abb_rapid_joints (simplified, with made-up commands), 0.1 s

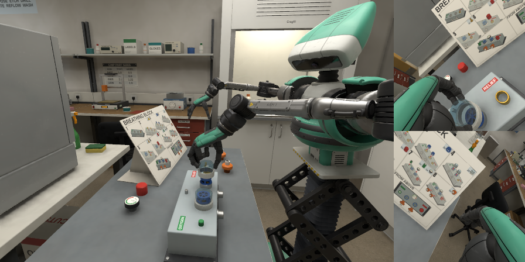R joints 99 74 -86 105 -107 65 -146, 544 -337 193, 0 0 -100, 100 0 0, 96, tips 15 -12 123, 21 106 124, 4 106 125, -13 107 122, -28 104 102. L joints 128 71 -122 128 66 -59 58, 465 213 157, 0 0 -100, -99 12 0, 42, tips 15 -18 124, 24 -74 125, 6 -74 125, -10 -43 56, -22 -42 51. Torso joints 270. Base. Camera 433 799 438, 10 -95 -28, -99 -11 1
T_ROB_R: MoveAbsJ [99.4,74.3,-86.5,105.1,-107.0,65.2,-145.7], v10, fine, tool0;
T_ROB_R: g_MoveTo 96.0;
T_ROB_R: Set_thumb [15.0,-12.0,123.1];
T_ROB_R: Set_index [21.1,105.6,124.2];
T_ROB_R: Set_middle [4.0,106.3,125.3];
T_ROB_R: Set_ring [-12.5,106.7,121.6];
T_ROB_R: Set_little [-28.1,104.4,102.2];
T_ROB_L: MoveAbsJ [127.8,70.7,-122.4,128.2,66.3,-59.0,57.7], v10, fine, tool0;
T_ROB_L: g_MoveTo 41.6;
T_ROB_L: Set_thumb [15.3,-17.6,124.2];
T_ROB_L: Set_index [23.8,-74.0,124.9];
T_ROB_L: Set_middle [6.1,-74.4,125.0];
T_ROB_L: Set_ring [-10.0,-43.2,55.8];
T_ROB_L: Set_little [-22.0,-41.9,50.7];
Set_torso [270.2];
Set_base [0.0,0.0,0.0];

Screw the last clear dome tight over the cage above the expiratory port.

T_ROB_R: Set_thumb [14.9,-12.0,123.1];
T_ROB_L: MoveAbsJ [127.0,70.6,-122.7,128.5,64.7,-58.7,58.8], v40, fine, tool0;
T_ROB_L: g_MoveTo 26.8;
T_ROB_L: Set_thumb [16.9,-37.0,120.3];
T_ROB_L: Set_index [22.7,-65.0,123.2];
T_ROB_L: Set_middle [6.1,-64.0,122.2];
T_ROB_L: Set_ring [-10.3,-42.6,56.1];
T_ROB_L: Set_little [-21.6,-41.9,50.6];
Set_base [-0.1,0.1,0.0];
